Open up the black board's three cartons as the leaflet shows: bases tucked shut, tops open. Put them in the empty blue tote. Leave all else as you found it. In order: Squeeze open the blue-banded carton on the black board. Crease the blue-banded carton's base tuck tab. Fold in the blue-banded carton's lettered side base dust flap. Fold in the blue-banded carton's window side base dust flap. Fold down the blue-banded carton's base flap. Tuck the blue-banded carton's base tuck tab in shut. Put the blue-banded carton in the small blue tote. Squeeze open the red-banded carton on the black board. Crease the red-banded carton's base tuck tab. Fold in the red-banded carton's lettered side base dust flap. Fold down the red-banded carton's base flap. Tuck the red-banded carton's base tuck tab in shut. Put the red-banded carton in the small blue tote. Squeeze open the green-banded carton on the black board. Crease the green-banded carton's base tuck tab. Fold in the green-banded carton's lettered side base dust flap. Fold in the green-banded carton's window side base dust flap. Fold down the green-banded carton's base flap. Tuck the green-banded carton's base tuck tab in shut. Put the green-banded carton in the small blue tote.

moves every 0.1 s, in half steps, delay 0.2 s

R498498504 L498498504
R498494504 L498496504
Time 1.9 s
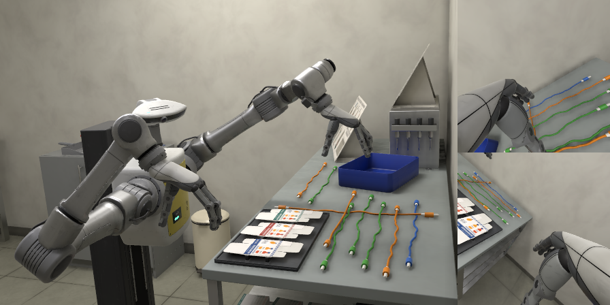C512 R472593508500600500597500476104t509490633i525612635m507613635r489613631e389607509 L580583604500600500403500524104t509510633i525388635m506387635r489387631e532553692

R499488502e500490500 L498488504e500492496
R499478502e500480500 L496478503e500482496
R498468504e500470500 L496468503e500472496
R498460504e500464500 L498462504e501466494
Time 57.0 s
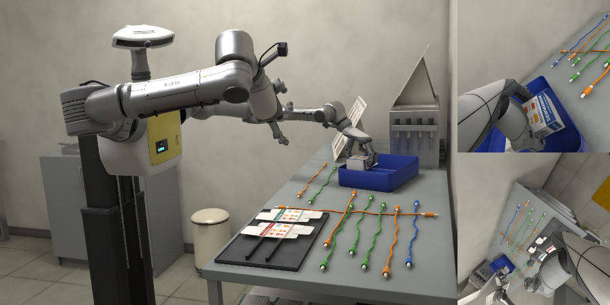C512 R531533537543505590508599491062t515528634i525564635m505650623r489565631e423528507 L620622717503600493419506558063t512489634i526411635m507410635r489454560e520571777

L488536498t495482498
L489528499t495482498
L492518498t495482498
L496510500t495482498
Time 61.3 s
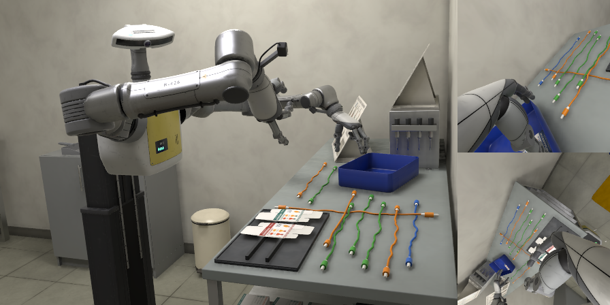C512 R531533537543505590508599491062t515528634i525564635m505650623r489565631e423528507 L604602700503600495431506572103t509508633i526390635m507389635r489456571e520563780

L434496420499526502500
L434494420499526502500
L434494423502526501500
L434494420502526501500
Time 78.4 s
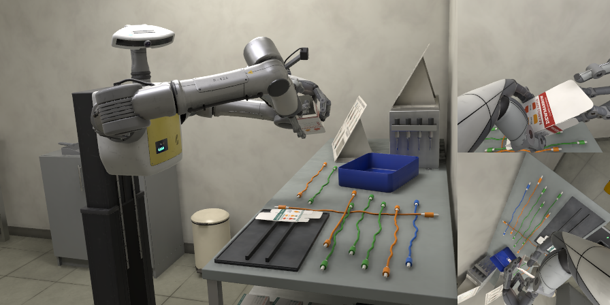C512 R547538576541505591509599490062t515528634i525564635m505650623r489565631e441529511 L553553597500586450401507512063t512489634i526412636m507408635r489454560e549563696

R497526494 Lt495482498
R497524494 Lt495482498
R500522500 Lt495482497i499507499
R502522505 Lt495482497
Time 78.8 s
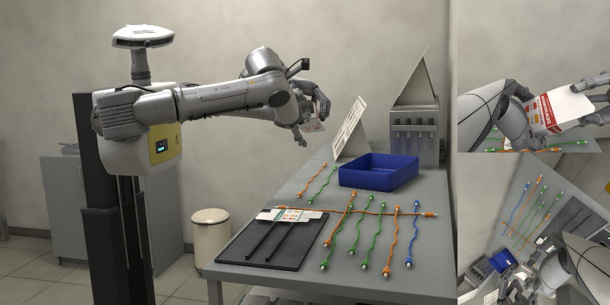C512 R547544576541505591509599490063t515528634i525564635m505650623r489565631e441532510 L553553597500587450401507513063t512489634i526412636m507408635r489454560e549563696

R503518511 Lt495482497
R504512514 Lt495481498
R502508510 Lt495481498
R499502506 Lt495481498
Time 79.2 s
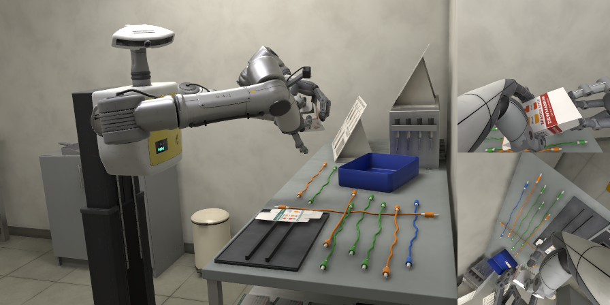C512 R548548576541505591509599490065t515526634i525564635m505650623r489565631e441534510 L553553598500587450401507512063t512490633i526412635m507409635r489454560e549563696

R487486502 Lt495481498
R474466502 Lt495481498
R466466505497498501500 Lt495481498
R468480510495498502500 Lt494481498
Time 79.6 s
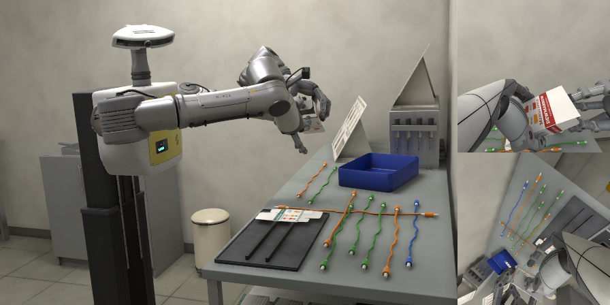C512 R546547577541505591509599490063t515528634i525564635m505650623r489565631e441534510 L553553597500586450401507513063t512490633i526412635m507409635r489454560e549563696

R470490514495500502500 Lt494481498
R472494515493500501500e487482500 Lt494481498
R483492523495500502500e503484504 Lt494481498
R501490537e521492507 Lt494481498
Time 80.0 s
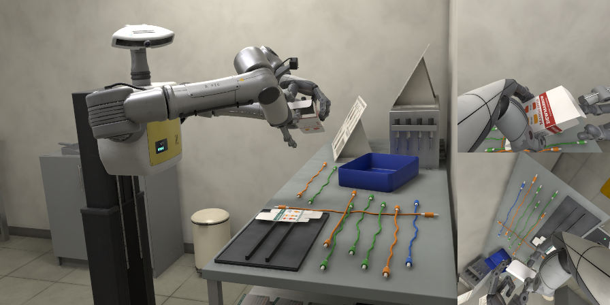C512 R540544578541509591508599487062t515528634i525564635m505650623r489565631e436530509 L553553597500586450401507513063t512490633i526412635m507409635r489454560e549563696

R521494534e537498511 Lt494481498
R538496518 Lt494481498m500510499
R541498508 Lt494481498
R535500507 Lt494481498
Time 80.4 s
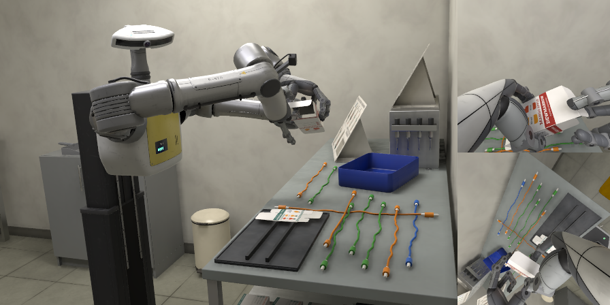C512 R542543584541511591508599485062t515528634i525564635m505650623r489565631e438527510 L553553598500586450401507512063t512490633i526412635m507409635r489454560e549563696

R524502510 Lt494482498m500510498
R512504511 Lt494482498
R502498496499498502500 Lt494482498
R493490474500492504500 Lt494482498
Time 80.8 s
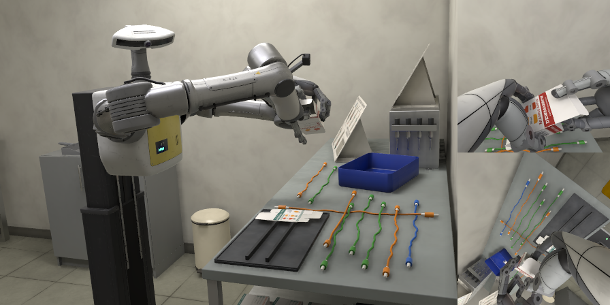C512 R549543585540511591508599485062t515528634i525564635m505650623r489564631e446528513 L553553597500586450401507512063t512489634i526412635m508408635r489454560e549563696

R493488458502490505500 Lt494482498
R499494454500492504500 Lt493482498
R513496466500490504500 Lt493482498
R524496484502488505500 Lt493482498
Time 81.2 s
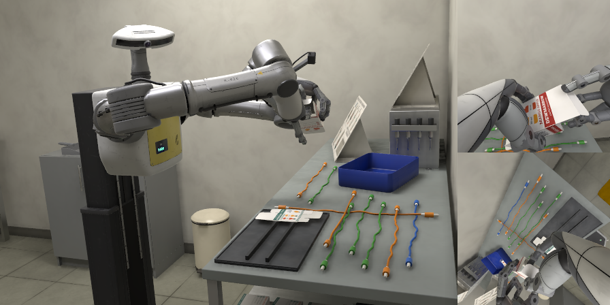C512 R548542578535511593505599486062t515528634i525564635m505650623r489564631e446529513 L553553597500586450401507513063t512489634i526412635m508409635r489454560e549563696

R532494494501488507500 Lt493482498
R534494495501488507500 Lt493482498
R529494509502482510500 Lt493482498
R522492532501474514500 Lt493482498
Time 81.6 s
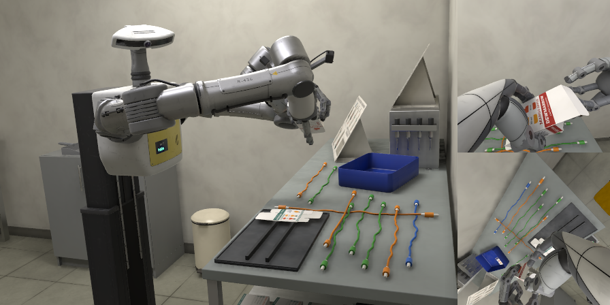C512 R554541574526512596502599487062t515528634i525564635m505650623r489564631e454530516 L553553597500586450401507512063t512490634i526412635m508409635r489454560e549563696

R502494539501476512500 Lt493482498
R476496533501486507500 Lt493482498
R459500522500494504500e489498492 Lt493482498
R457502518e478496486 Lt493482498
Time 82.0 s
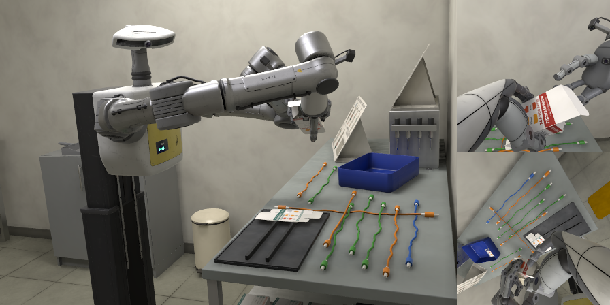C512 R556541579509513599495599488062t515528634i525564635m505650623r489564631e467530523 L553553598500586450401507512063t512490634i526412635m508409635r489454560e549563696

R470504518498508495500 Lt493482498i500506500
R488506519498522487500 Lt493482498
R498506517498528483500 Lt493482498
R497506514498528483500 Lt493482498
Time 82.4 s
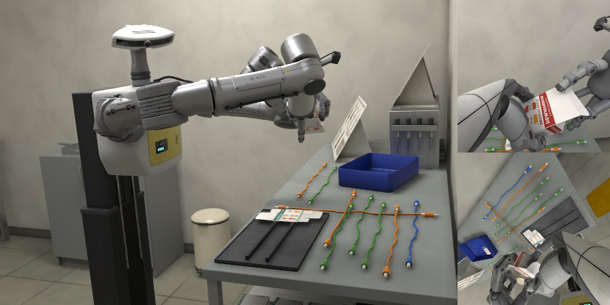C512 R549542583513513598496599487062t515528634i525564635m505650623r489564631e461529520 L552553597500586450401507513063t512490634i526412635m508409635r489454560e549563696

R496508512501528485500 Lt493482498
R495508509504526484500 Lt493482498
R495512502509518487500 Lt493482498
R494516495511508492500 Lt493482498
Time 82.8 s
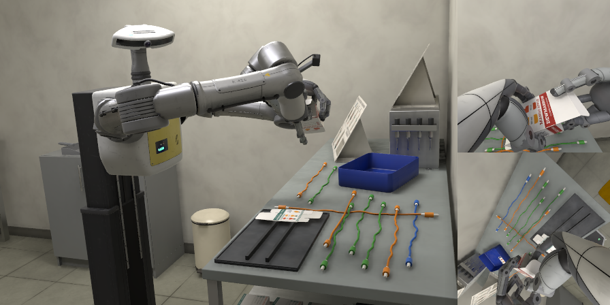C512 R549544585535510593506599487062t515528634i525564635m505650623r489564631e450530514 L553553597500586450401507513063t512490634i526412635m508409635r489454560e549563696

R495514493508502497500 Lt493482498
Lt493482498
Lt493482498
Lt493482498
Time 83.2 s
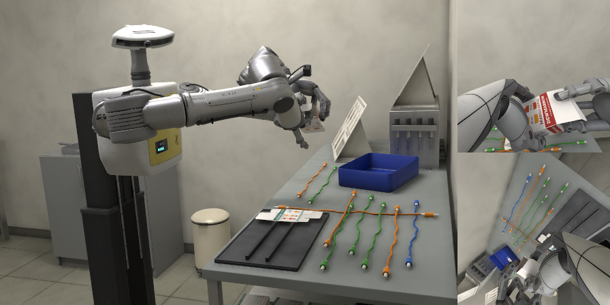C512 R549546583541502591510599493062t515528634i525564635m505650623r489564631e445534511 L553553597500587450401507513063t512490634i526412636m508409635r489454560e549563696

R498498504 Lt494482498
R497506496508500497500 Lt494482498
R498516487517498493500 Lt494482498
R496522486522498493500 Lt494482498
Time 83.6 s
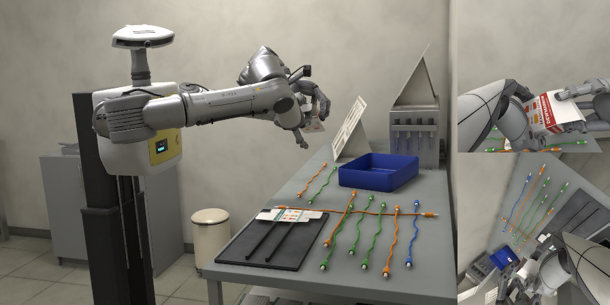C512 R549546583540502591510599494062t515528634i525564635m505650623r489564631e444534511 L553553598500586450401507513063t512490634i526412636m508409635r489454560e549563696

R496524491519500494500 Lt494482498
R496522495514500494500 Lt494482498
R497518496509498496500 Lt494482498
R498514499497500501500 Lt494482498
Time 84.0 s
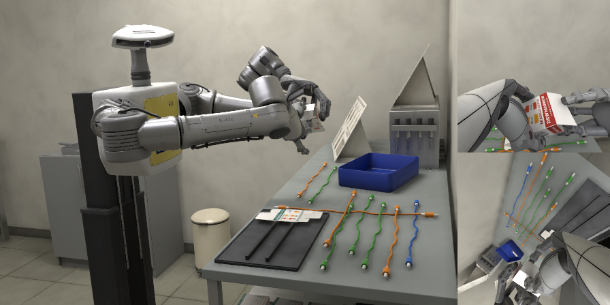C512 R548551580540487591515599508063t515528634i525564635m505650623r489564631e441543510 L553553597500587450401507513063t512490634i526412636m508409635r489454560e549563696

R500512500486502506500 Lt494482498
R501508507484502505500 Lt494482498
R501504512486502504500 Lt494482498
R496494500486502504500 Lt494482498
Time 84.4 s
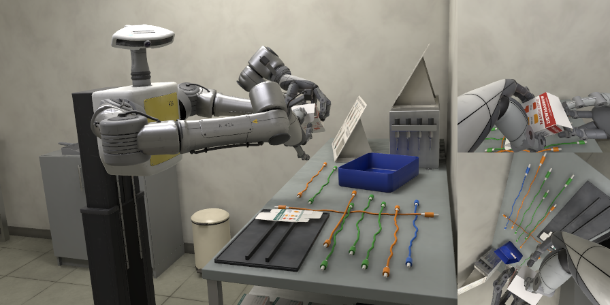C512 R548554580540491591513599504063t515528634i525564635m505650623r489564631e441545509 L553553597500586450401507512063t512490634i526412636m508409635r489454560e549563696

R488484480486502506500e499464502 Lt494482498
R484474471484502505500e493460501 Lt494482498
R482466470484500505500e490458502 Lt494482498
R486456479486500504500e500464504 Lt494482498
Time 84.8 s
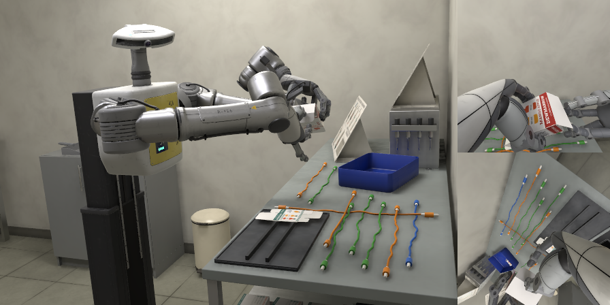C512 R547553577541502591510599494062t515528634i525564635m505650623r489564631e441539509 L553553597500586450401507512063t512490634i526412636m508409635r489454560e549563696

R491444491489500503500e508468506 Lt494482498
R496456500e512478507 Lt494482498
R498480504497500501500e507490504 Lt494482498
Lt494482498
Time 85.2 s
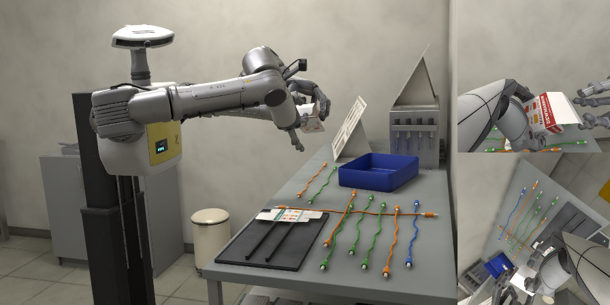C512 R545544573541511590507599485062t515528634i525564635m505650623r489564631e439530510 L553553597500586450401507513063t512490634i526412636m508409635r489454560e549563696

Lt494482498
Lt494482498
R500500513497500501500 Lt494482498
R505502525496502503500 Lt494482498
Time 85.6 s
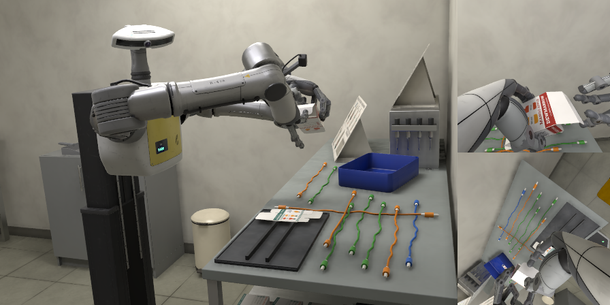C512 R545543573542512590507599484062t515528634i525564635m505650623r489564631e439529510 L553553597500586450401507513063t512490634i526412636m508409635r489454560e549563696

R507508529496502503500 Lt494482498
R508516524497500501500 Lt494482498
R506514519 Lt494482498
R503508515 Lt494482498
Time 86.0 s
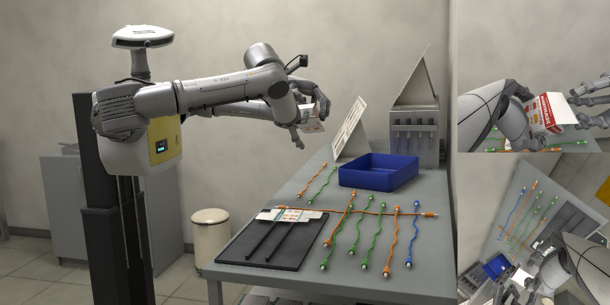C512 R546545577542514590505598482062t515528634i525564635m505650623r489564631e441528511 L553553598500586450401507512063t512490634i526412636m508409635r489454560e549563696

R501502514497500501500 Lt494482498
R501494514 Lt494482498
R501490514495500502500 Lt494482498
R501490512492502503500 Lt494482498
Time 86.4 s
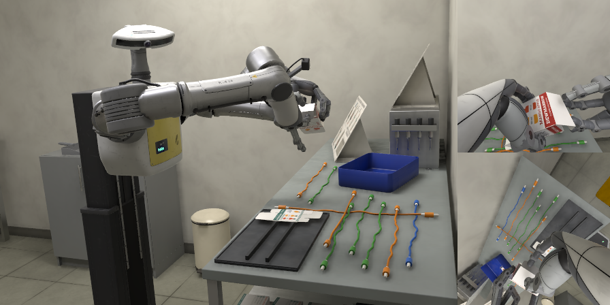C512 R547547579542515590505598481062t515528634i525564635m505650623r489564631e443529512 L553553597500586450401507513063t512490634i526412636m508409635r489454560e549563696

R501494512489502503500 Lt495482498
R501500512487500502500 Lt495482498
R502504513489500503500i500501500 Lt495482498
R502504513491502504500 Lt495482498
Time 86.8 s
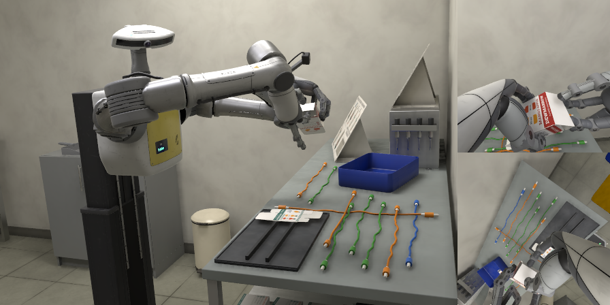C512 R548546581542521588503597475062t515528634i525564635m505650623r489565631e445526513 L553553597500586450401507512063t512490634i526412636m508409635r489454560e549563696

R502504510489502503500 Lt495482498m500510498
R500502509489500503500i500499501 Lt495482498
R501500507492500503500i500498501 Lt495482498
R501500507495500502500i500497500 Lt495482498
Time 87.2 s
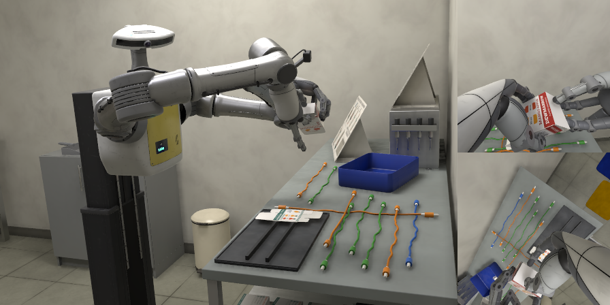C512 R549548583542529586501595468063t515528634i525565635m505650623r489565631e448523515 L553553597500586450401507512063t512490634i526412636m508409635r489454560e549563696

R499500506i500497499 Lt495482498
R498502504i500499499 Lt495482498
R496502498503500499500i500502499 Lt495482498
R491502491508500497500i500504500 Lt495482498
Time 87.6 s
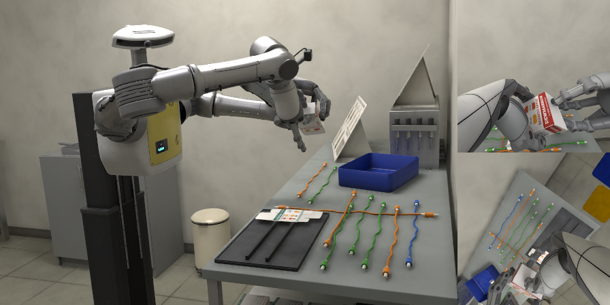C512 R549548583542532585499594465062t515528634i525563636m505650623r489565631e449521516 L553553597500586450401507512063t512490634i526412635m508409635r489454560e549563696

R486502484514500496500i500503500 Lt495482498
R482502479516498495500i499500500 Lt495482498
R486500484512498495500i500498500 Lt495482498
Lt495482498
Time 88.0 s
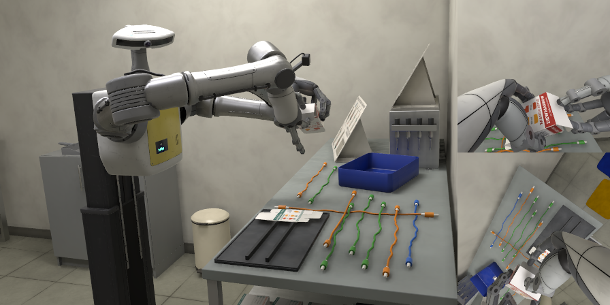C512 R547549580542525587501596471064t515528634i525566635m505650623r489565631e446524514 L553553597500586450401507513063t512490634i527412636m508409635r489454560e549563696

Lt495482498
Lt495482498
Lt495482498
Lt495482498
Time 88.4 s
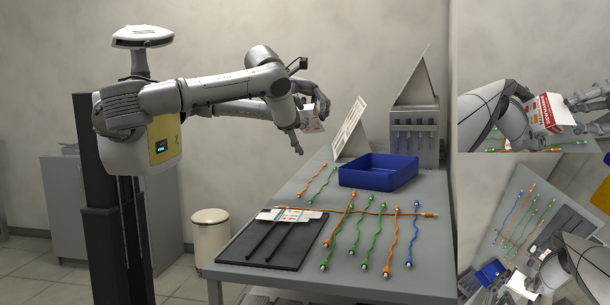C512 R546549579542522588503597475063t515528634i525564635m505650623r489565631e443527512 L553553597500586450401507513063t512490634i527412636m508409635r489454560e549563696

R497500501503500499500 Lt495482498
R500506500508498497500 Lt495482498
R503514499515498497500 Lt495482498
R504518497521496495500 Lt495482498
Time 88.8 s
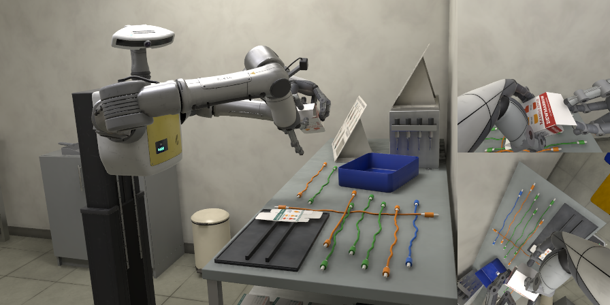C512 R546549578542520589504597477063t515528634i525564635m505650623r489565631e443527512 L553553597500586450401507513063t512490634i527412636m508409635r489454560e549563696

R503516495521496495500 Lt495482498
R496496486510498498500 Lt496482498
R489474478496500503500e491478500 Lt496482498
R486454484489502503500e500464504 Lt496482498
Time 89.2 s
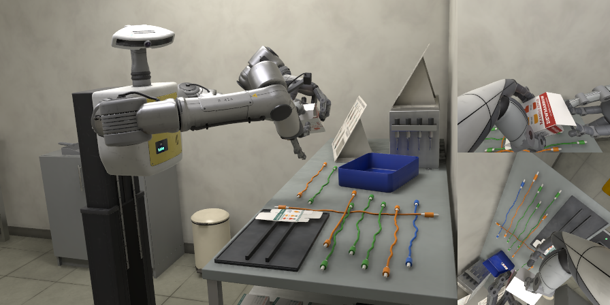C512 R547552577540507591506599490063t515528634i525564635m505650623r489565631e442535510 L553553597500586450401507513063t512490634i527412636m508409635r489454560e549563696

R491444495489502503500e503466506 Lt496482498
R497460501e508476506 Lt496482498
Re507492504 Lt496482498
R499498502 Lt496482498
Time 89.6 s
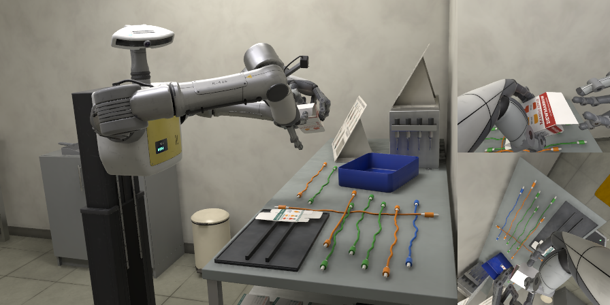C512 R545543573541513590504599484063t515528634i525564635m505650623r489565631e440529511 L552553598500586450401507512063t512490634i527412636m508409635r489454560e549563696

Lt496482498
Lt496482498
R499498506 Lt496482498
R502502513497500501500 Lt496482498
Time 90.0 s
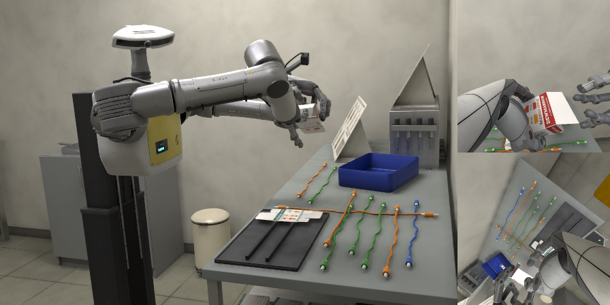C512 R545543573541513590504599484063t515528634i525564635m505650623r489565631e440527511 L553553597500587450401507513063t512490634i527412636m508409635r489454560e549563696

R505508521496500500500 Lt496482498
R507514522 Lt496482498
R508518520 Lt496482498
R504514518 Lt496482498
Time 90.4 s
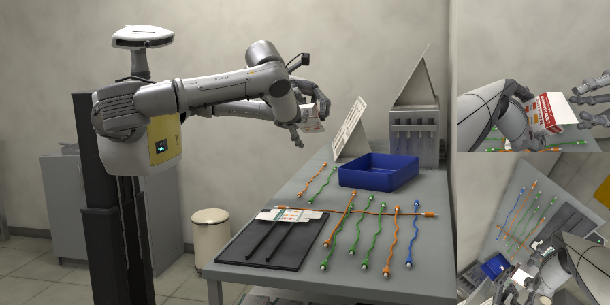C512 R546544576540515590504598482063t515528634i525564635m505650623r489565631e442527511 L553553597500586450401507512063t512490634i527412636m508409635r489454560e549563696

R502506517 Lt496482498
R501498516497500501500 Lt496482498
R501492514495500502500 Lt496482498
R501488512492500503500 Lt496482498
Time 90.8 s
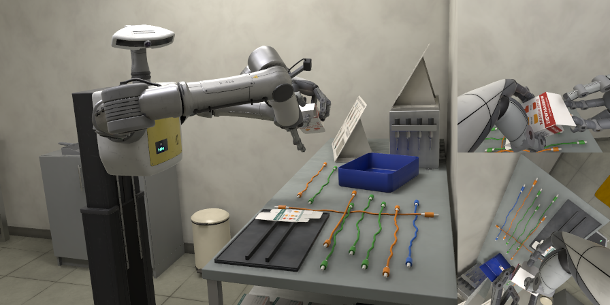C512 R547547579540515590504598482063t515528634i525564635m505650623r489565631e444529512 L553553597500586450401507513063t512490634i527412636m508409635r489454560e549563696

R501490512492502503500 Lt496482498
R501496512489502503500 Lt496482498
R501504512488500505500 Lt496482498
R502504513489500503500 Lt496482498
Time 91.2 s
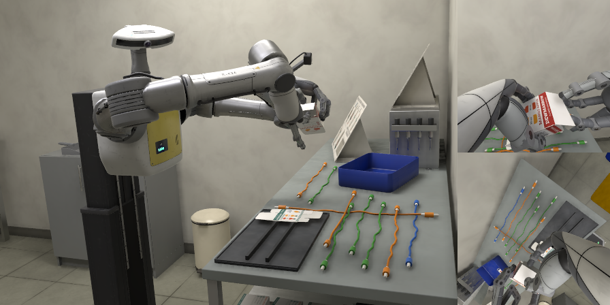C512 R548546581541521589502597477063t515528634i525564635m505650623r489565631e446526513 L553553597500586450401507512063t512490634i527412636m508409635r489454560e549563696

R503504511489502503500i499499500 Lt496482498
R502502510489502503500 Lt497482499
R500502509492500503500 Lt497482499
R500500509495500502500 Lt497482498
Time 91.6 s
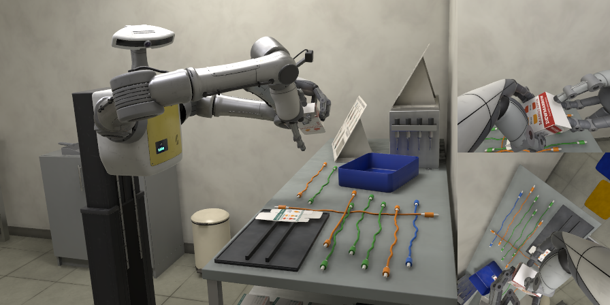C512 R549547582541529587499595469063t515528634i525564636m505650623r489565631e448523515 L553553597500586450401507512063t512490634i527412636m508409635r489454560e549563696

R499502506495500502500i501499499 Lt497481498
Lt497481498
R498500504i502500499 Lt497482498i499507499
R495502497505500498500i501501500 Lt497482498
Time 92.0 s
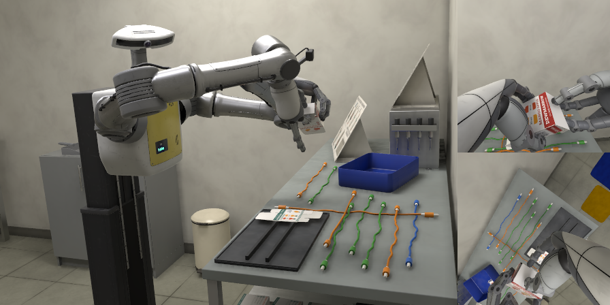C512 R549548583540533585498593465062t515528634i525563635m505650623r489565631e450521516 L553553597500586450401507513063t512489634i527412636m508408635r489454560e549563696

R490504488511500497500i500501501 Lt497482498
R485502481514500494500 Lt497482498
R483500477514498494500i499500500 Lt497482498
R489500487509498496500 Lt497482498
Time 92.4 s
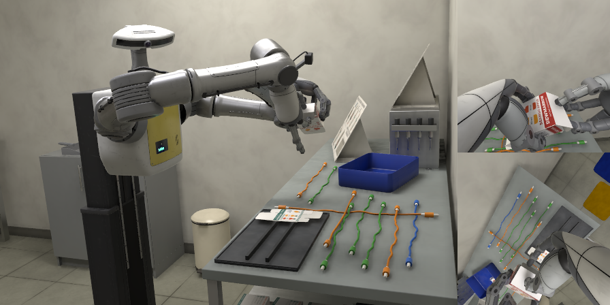C512 R548549581541528587499595469063t515528634i526565635m505650623r489565631e448523515 L553553597500586450401507513063t512489634i526412635m508409635r489454560e549563696

R496498498 Lt497482498
Lt497482498
Lt497482498
Lt497482498
